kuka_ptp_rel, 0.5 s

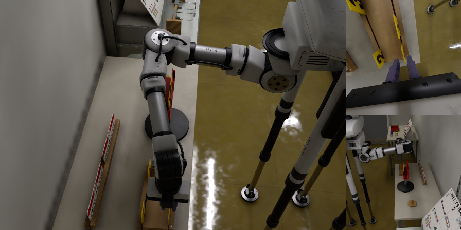R joints 7 100 -98 112 -83 78 15, 542 345 873, -1 0 -100, -100 2 1, 20. Torso joints 625. Base. Camera 508 808 1845, 4 -64 -77, -100 -6 1

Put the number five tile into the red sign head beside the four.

PTP_REL {A1 -0.80, A2 -2.47, A3 -4.05, A4 0.28, A5 -4.81, A6 -3.15, A7 2.01}
